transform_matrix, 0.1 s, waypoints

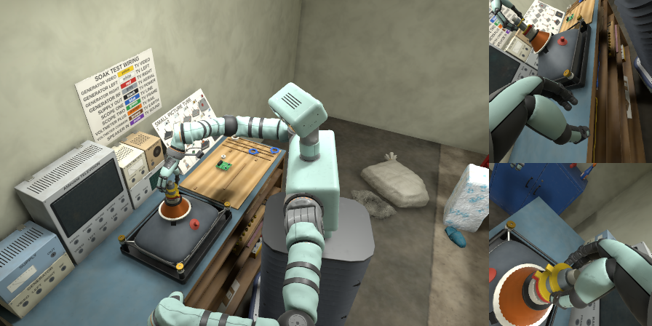R 529 70 1059, 3 -1 -100, 48 88 1, 42, tips 13 11 105, 20 66 105, 5 66 105. L 378 465 953, -1 0 -100, -37 93 0, 36, tips 13 -15 104, 20 -63 106, 6 -64 105. Base. Camera 133 874 1868, 12 -77 -63, -99 -16 0
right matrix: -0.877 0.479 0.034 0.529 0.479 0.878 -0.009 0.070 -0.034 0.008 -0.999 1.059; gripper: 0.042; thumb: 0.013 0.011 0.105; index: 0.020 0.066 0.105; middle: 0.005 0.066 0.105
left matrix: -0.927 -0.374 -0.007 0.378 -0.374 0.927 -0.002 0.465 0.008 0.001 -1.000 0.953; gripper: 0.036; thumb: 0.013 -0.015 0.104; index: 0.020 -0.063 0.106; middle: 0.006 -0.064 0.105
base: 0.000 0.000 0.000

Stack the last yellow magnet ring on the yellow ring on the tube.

right matrix: -0.894 0.448 0.015 0.528 0.448 0.894 -0.008 0.070 -0.017 0.000 -1.000 1.047; gripper: 0.028; thumb: 0.013 0.022 0.103; index: 0.019 0.061 0.105; middle: 0.005 0.062 0.105
left matrix: -0.928 -0.371 -0.007 0.378 -0.371 0.929 -0.001 0.465 0.007 0.002 -1.000 0.953; middle: 0.005 -0.064 0.105
